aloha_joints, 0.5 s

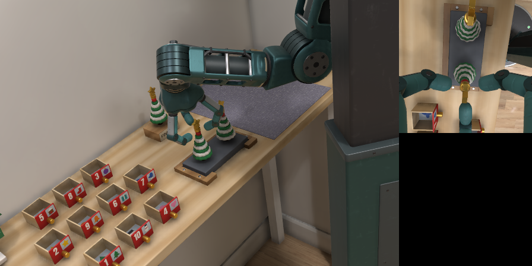R joints -96 12 98 -48 -104 -118, 141 345 955, 13 -15 -98, -96 -27 -9, 40, tips 0 -29 137, 24 14 137, -24 14 137. Torso joints 813. Base. Camera -827 353 1592, 83 -1 -55, -13 -98 -17
[-1.674, 0.207, 1.705, -0.840, -1.821, -2.059, 0.27, 0.000, -0.029, 0.137, 0.024, 0.014, 0.137, -0.024, 0.014, 0.137, 0.813, 0.000, 0.000, 0.000]

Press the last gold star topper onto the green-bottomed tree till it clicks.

[-1.638, 0.230, 1.920, -0.853, -1.946, -2.237, 0.27, 0.000, -0.029, 0.137, 0.025, 0.014, 0.137, -0.025, 0.014, 0.137, 0.813, 0.000, 0.000, 0.000]
